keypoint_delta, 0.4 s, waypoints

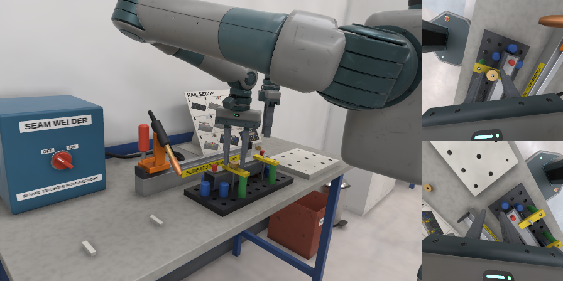R 230 287 1119, 0 100 0, -1 0 -100, 38. L 92 323 873, 0 100 0, -95 0 31, 39. Base. Camera 444, 2 28 96, 100 -6 0

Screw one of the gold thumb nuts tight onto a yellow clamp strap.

R500500500 L500500501513500441488500557 B500500500
